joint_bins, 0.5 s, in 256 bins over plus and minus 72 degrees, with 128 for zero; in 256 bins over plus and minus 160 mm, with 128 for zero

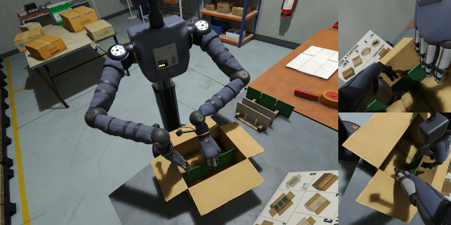R joints 65 37 -76 89 69 -80 -40, 544 -201 128, 9 -53 -84, 6 85 -53, 30, tips 56 104 75, 26 143 97, 5 153 102, -17 145 98, -40 123 85. L joints 60 16 -88 89 15 -74 80, 588 -8 99, 17 3 -99, -98 5 -17, 34, tips 15 -22 124, 24 -71 126, 7 -72 125, -10 -40 65, -22 -40 59. Torso joints 800. Base. Camera 925 -214 862, -69 14 -71, 34 93 -15

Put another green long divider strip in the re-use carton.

128 128 128 128 128 128 128 79 128 128 128 128 128 128 128 128 128 128 128 128 128 128 128 137 141 134 154 140 116 122 90 128 128 128 128 128 128 128 128 128 128 128 128 128 128 128 128 128 128 128
